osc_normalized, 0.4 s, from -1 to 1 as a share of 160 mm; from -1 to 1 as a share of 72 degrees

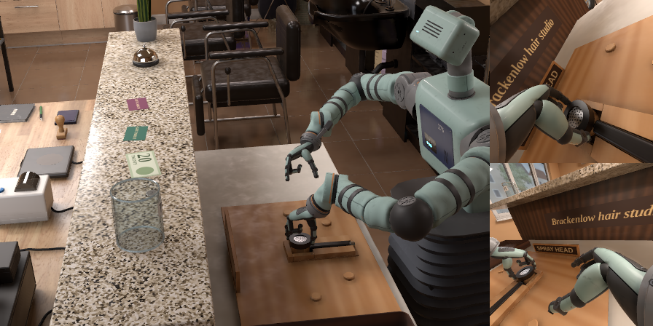R 433 -180 908, 4 82 -57, 100 -5 0, 49, tips 12 -3 104, 13 81 106, 6 36 63. L 498 30 836, 0 1 -100, -79 61 1, 35, tips 13 -7 105, 13 -72 105, 6 -37 55. Camera 949 1541 1853, -18 -88 -45, -98 21 -3

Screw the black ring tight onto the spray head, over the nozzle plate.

[0.000, 0.001, 0.000, 0.000, 0.000, 0.000, -0.22, 0.000, 0.000, 0.000, 0.000, 0.000, 0.000, 0.000, 0.000, 0.000, -0.002, 0.001, -0.001, 0.002, -0.001, -0.579, 0.50, 0.000, 0.000, 0.000, 0.000, 0.000, 0.000, 0.000, 0.000, -0.008]
